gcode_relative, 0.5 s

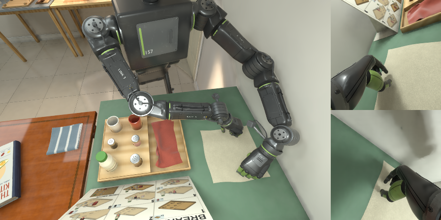R 431 235 786, -1 -2 -100, 29 96 -2, 10, tips 15 29 124, 15 64 125, 6 43 74, -10 40 66, -21 39 60. L 606 193 790, -1 0 -100, -40 92 1, 10, tips 15 -29 124, 15 -65 126, 7 -44 74, -10 -41 65, -22 -39 59. Base. Camera 667 -149 1465, -56 16 -82, 32 95 -3

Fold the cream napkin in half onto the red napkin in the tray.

T1 G91 G1 X-0.2 Y-4.2 Z0.5 A0.2 B-0.4 C0.0 S28.6
T1 M100 (thumb) 0.2 -17.4 -0.4
T1 M100 (index) -0.2 18.2 0.2
T2 G91 G1 X-0.7 Y-3.1 Z-2.5 A0.2 B-0.4 C0.0 S28.1
T2 M100 (thumb) 0.1 17.5 -0.3
T2 M100 (index) 0.5 -16.4 -0.3
